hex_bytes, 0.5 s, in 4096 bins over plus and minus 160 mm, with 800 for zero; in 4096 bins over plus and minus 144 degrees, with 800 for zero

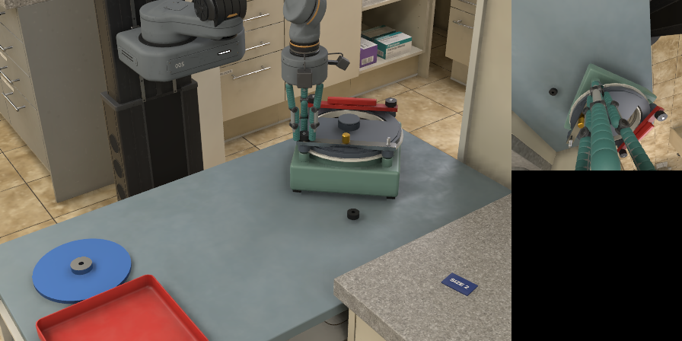R 83 845 1513, 0 100 0, -84 0 54, 25. Base. Camera 993, -2 53 85, 100 3 0

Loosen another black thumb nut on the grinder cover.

7FD8037FE7FF80046DDAC800800800
